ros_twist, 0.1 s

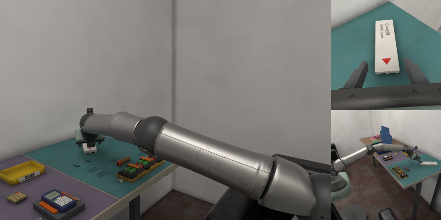R 905 -127 50, 65 -44 -62, -56 -83 0, 70. Base. Camera 60 512 436, 55 -80 -23, -82 -57 0

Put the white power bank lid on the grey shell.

twist: {linear: {x: 0.048, y: -0.036, z: -0.066}, angular: {x: -0.03, y: -0.04, z: -0.01}}
gripper: {position: 0.070}
cmd_vel: {linear: {x: 0.000, y: 0.000}, angular: {z: 0.00}}
